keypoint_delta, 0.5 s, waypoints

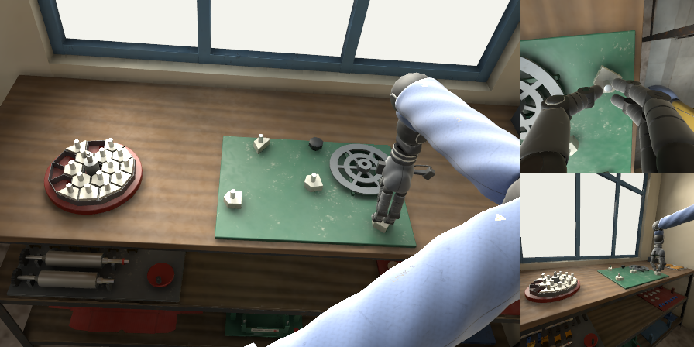R 383 921 719, -3 99 -11, -16 -12 -98, 14, tips 0 -19 176, 15 17 178, -15 18 178. Base. Camera 986, 6 74 67, 100 -7 0

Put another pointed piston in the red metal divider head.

R501503499498499492501501510t500502500i500497499m500492500 B500500500
